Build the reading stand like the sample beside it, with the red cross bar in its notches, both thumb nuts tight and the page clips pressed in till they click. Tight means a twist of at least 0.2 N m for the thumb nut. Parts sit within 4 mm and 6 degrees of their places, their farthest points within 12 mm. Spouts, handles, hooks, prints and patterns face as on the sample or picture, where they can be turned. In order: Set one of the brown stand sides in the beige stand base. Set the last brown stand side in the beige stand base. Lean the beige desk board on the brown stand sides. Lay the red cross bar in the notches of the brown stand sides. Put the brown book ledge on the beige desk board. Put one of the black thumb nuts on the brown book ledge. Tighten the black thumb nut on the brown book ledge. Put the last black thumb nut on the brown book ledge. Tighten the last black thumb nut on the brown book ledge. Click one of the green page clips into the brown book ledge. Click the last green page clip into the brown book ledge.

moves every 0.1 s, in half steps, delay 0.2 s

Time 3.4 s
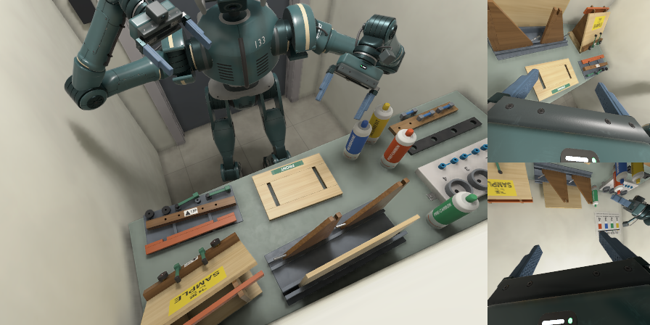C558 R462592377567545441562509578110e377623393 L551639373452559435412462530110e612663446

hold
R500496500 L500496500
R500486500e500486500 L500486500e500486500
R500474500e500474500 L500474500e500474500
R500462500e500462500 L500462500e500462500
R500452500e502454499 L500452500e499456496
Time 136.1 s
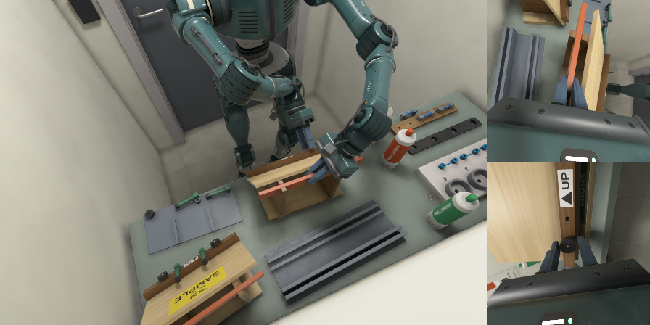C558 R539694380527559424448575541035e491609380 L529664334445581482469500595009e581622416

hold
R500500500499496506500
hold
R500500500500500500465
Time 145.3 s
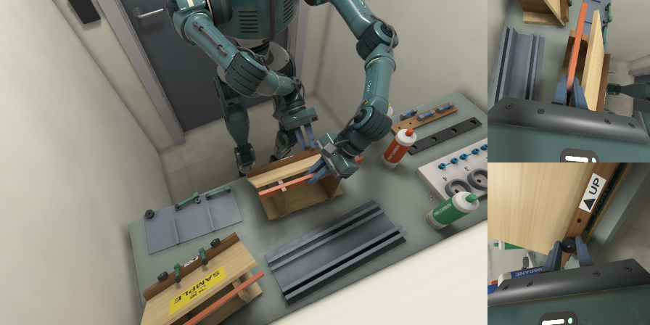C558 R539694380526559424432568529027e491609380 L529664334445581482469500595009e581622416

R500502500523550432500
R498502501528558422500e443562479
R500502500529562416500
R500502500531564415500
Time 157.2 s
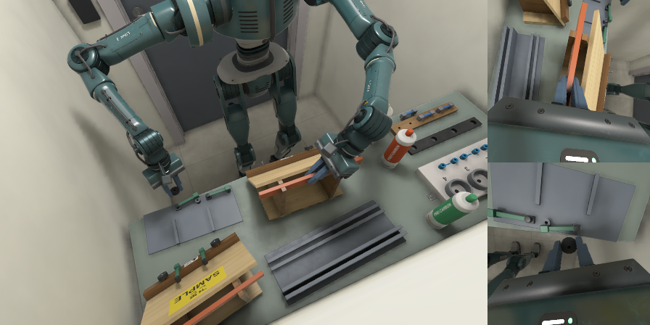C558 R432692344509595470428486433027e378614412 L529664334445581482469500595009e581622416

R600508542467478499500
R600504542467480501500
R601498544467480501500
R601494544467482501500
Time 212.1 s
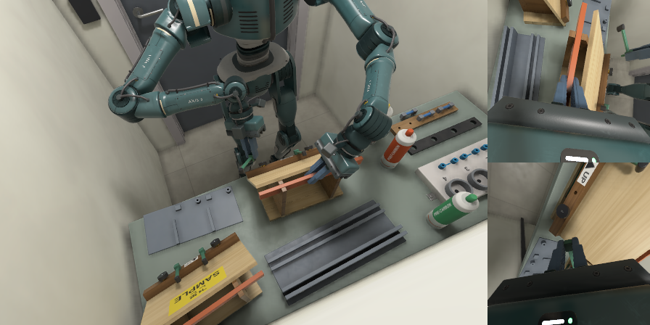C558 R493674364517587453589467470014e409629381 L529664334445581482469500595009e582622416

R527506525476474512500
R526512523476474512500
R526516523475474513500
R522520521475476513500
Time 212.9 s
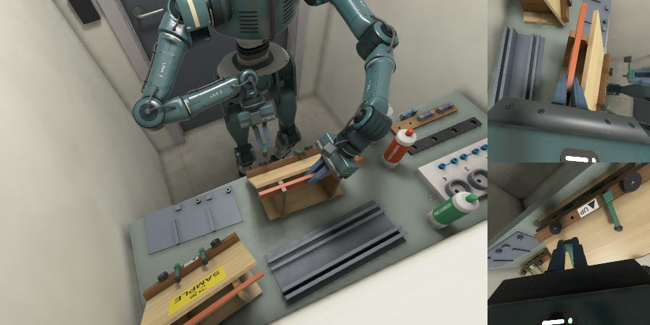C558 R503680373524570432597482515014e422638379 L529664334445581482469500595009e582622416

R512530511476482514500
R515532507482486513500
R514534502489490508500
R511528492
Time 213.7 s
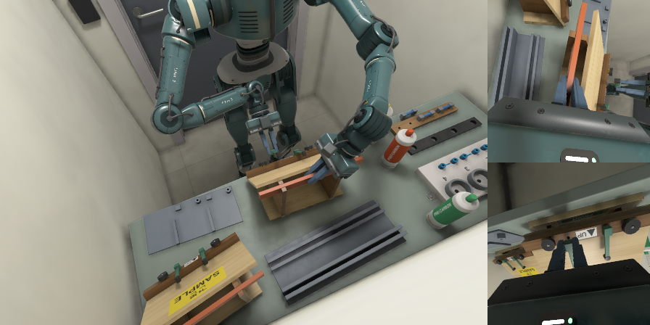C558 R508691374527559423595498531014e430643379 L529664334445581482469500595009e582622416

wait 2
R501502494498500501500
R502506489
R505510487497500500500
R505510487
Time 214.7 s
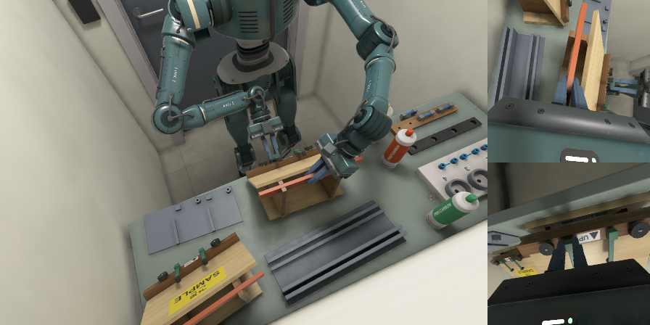C558 R509694370526557422595499531014e430643379 L529664334445581482469500595009e582622416

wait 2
R501504494 L498504501
R505508489 L498508501
R505510487 L496510501
R506512484 L496514501
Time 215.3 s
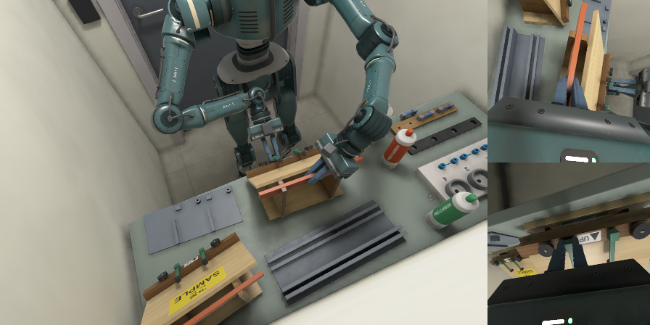C558 R509694369526557422595499531014e430643379 L529664334445581482469500595009e582622416

R507516478 L494514502
R509518474
R508520473
R507518475 L494514502
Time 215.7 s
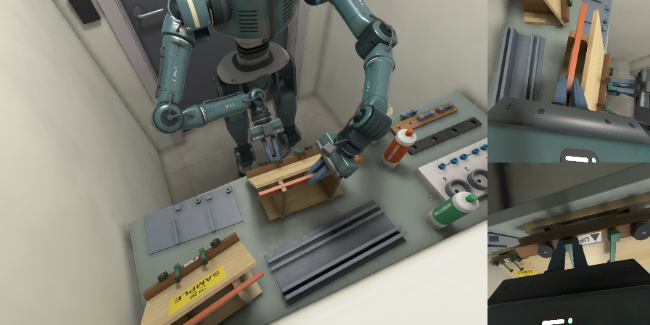C558 R510694369527557422595498531014e430643379 L529664334445581481468501595009e581622416

R505510487 L496508501
R502504496 L498502501
R500502497
L500500500
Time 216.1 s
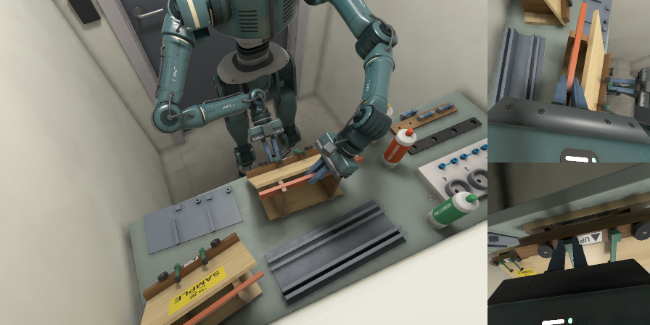C558 R509694369526557422595498531014e430643379 L529664334445581481468500595009e582622416

hold
hold
R500500500
R500498503
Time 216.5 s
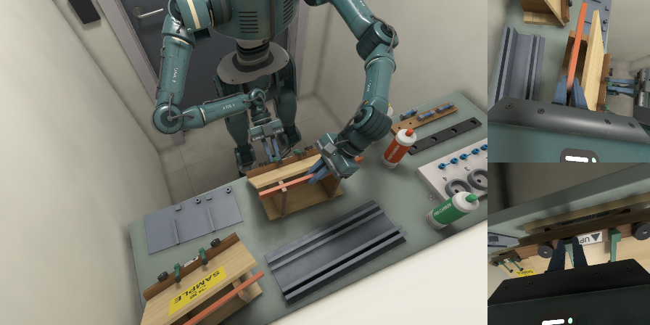C558 R509694369527557422595498531014e430643379 L529664334445581482468500595009e582622416

Re505494497
hold
hold
hold
R500498503500500500510 L500500500500500500510
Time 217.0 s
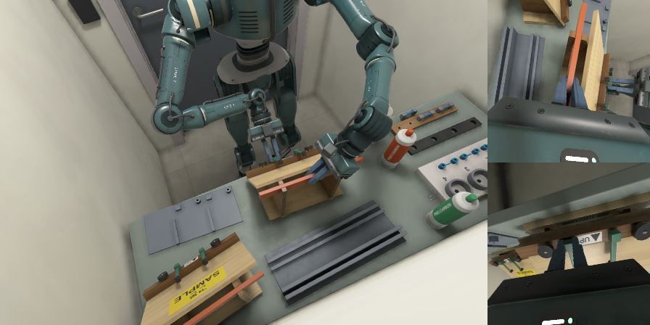C558 R509694369526557422595498531014e430643379 L529664334445581482469499595009e581622416

L500500500500500500507
R500498503
hold
R497496507 L501496502
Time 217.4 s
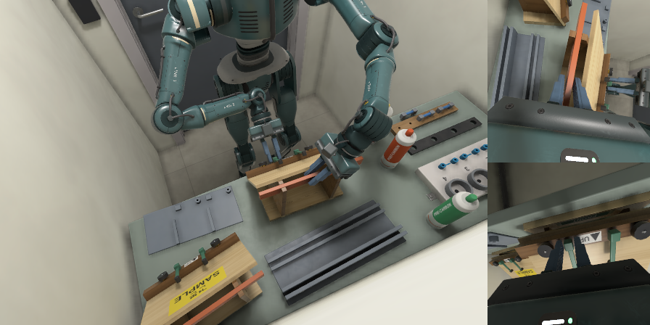C558 R509694369527557422595498531024e430643379 L529664334444581482469499595016e581622416

R494488516 L504486502
R489474530500500500520 L510468503
R486458539 L516450506
R485444545 L522436507500500500529
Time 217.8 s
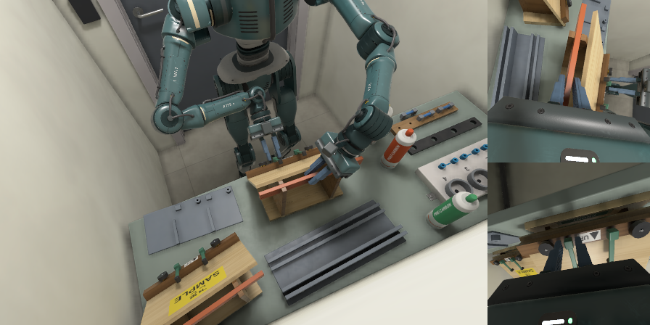C558 R509692372527557422595498531024e430643379 L530662334445581482469499595016e583621416

R487438544 L526426509
R488444535 L527424508
R492460523 L527426508
R495478511 L522438507
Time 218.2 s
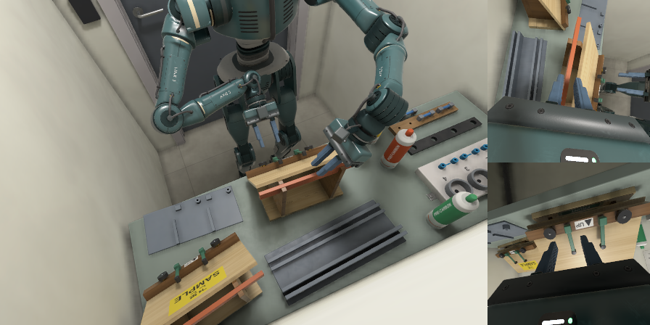C558 R506680381527557423595498532044e431642378 L534648335445581482468500595029e587614417

L516456506
L510476503
R501500502
hold
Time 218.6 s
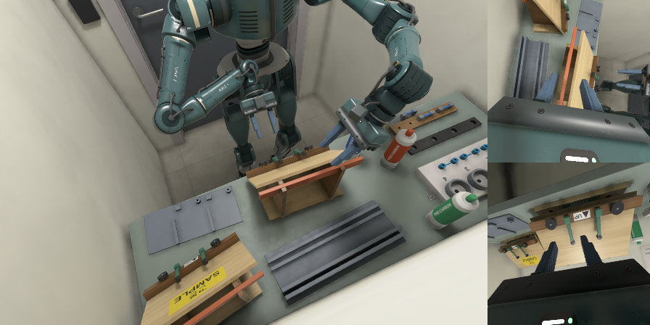C558 R505676383527557422595499531044e432642378 L539636337444581482469500595045e589609417

hold
hold
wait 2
L500502500
hold
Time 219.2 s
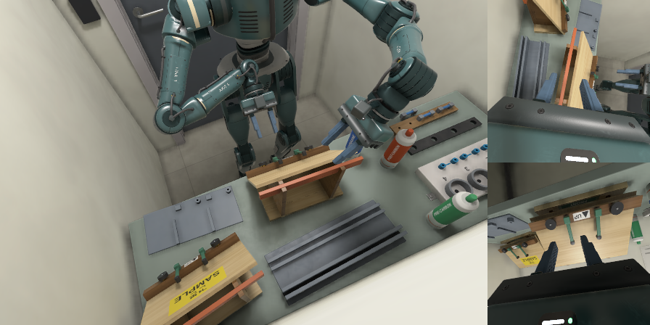C558 R505676383527557422595498531044e432643378 L539636337444581482469499595045e589609417

hold
hold
hold
hold
hold
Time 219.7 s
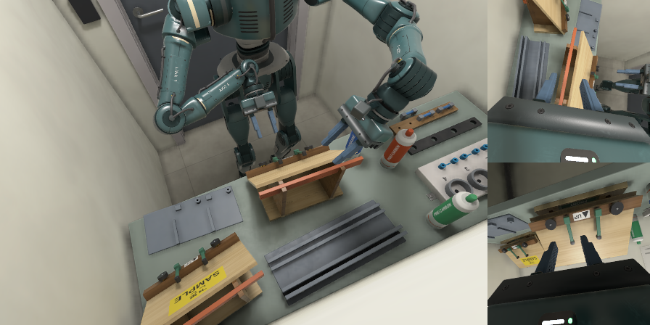C558 R505676383527557422595498531044e432643378 L539636337444581482469499595045e589609417

hold
hold
hold
hold
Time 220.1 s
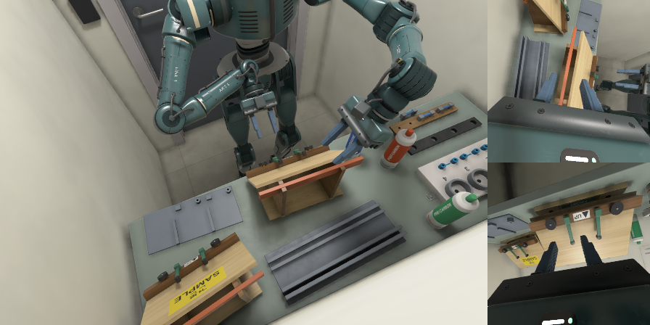C558 R505676383527557422595498531044e432643378 L539636337444581482469499595045e589609417

done
